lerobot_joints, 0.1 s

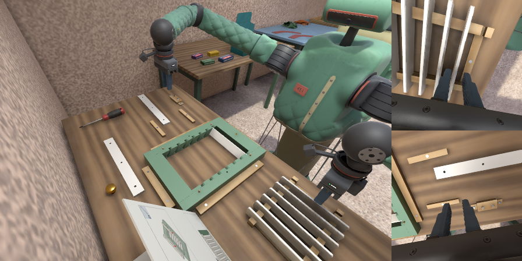R joints 123 59 -112 110 -72 90 -138, 703 -341 158, 0 1 -100, 10 -99 -1, 22. L joints 105 69 -95 133 99 -95 -20, 547 309 74, 0 4 -100, -100 -10 0, 22. Torso joints 464. Camera 990 321 532, -42 -62 -67, -84 54 3
{"right_j1.pos": 123.4, "right_j2.pos": 59.1, "right_j3.pos": -112.2, "right_j4.pos": 110.1, "right_j5.pos": -72.1, "right_j6.pos": 90.5, "right_j7.pos": -138.0, "right_grip.pos": 20, "left_j1.pos": 105.5, "left_j2.pos": 68.9, "left_j3.pos": -95.0, "left_j4.pos": 133.2, "left_j5.pos": 99.4, "left_j6.pos": -95.1, "left_j7.pos": -20.1, "left_grip.pos": 20, "t1.pos": 464.4}

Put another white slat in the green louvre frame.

{"right_j1.pos": 123.4, "right_j2.pos": 59.2, "right_j3.pos": -112.1, "right_j4.pos": 110.2, "right_j5.pos": -72.0, "right_j6.pos": 90.5, "right_j7.pos": -137.9, "right_grip.pos": 20, "left_j1.pos": 104.2, "left_j2.pos": 68.4, "left_j3.pos": -97.3, "left_j4.pos": 133.8, "left_j5.pos": 97.2, "left_j6.pos": -90.9, "left_j7.pos": -19.2, "left_grip.pos": 19, "t1.pos": 463.9}
